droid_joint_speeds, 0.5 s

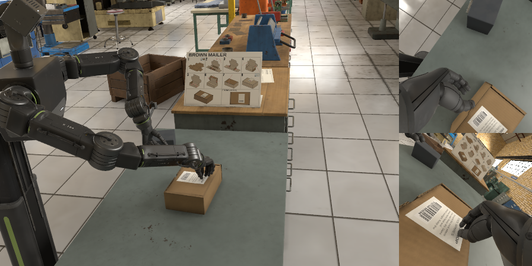R joints 63 14 -82 45 112 -38 -59, 635 -15 98, 7 16 -99, 41 90 17, 4, tips 13 31 105, 18 48 106, 3 48 105, -10 48 102, -23 50 92. L joints 88 35 -114 116 57 -71 -118, 484 109 170, 75 -25 -62, 49 -42 76, 20, tips 12 -23 105, 19 -55 105, 5 -56 106, -8 -34 55, -18 -33 50. Torso joints 830. Base. Camera 648 -1323 900, -1 90 -43, 100 -2 -6

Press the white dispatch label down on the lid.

[-0.04, -0.08, 0.06, -0.16, 0.03, -0.03, -0.13, 0.95, 0.000, 0.000, 0.000, 0.000, 0.000, 0.000, 0.000, 0.000, 0.000, 0.000, 0.000, 0.000, 0.000, 0.000, 0.000, 0.00, 0.00, 0.00, -0.02, 0.01, 0.01, -0.02, 0.76, 0.000, 0.000, 0.000, 0.000, 0.000, 0.000, 0.000, 0.000, 0.000, 0.000, 0.000, 0.000, 0.000, 0.000, 0.000, -0.001, 0.000, 0.000, -0.002]
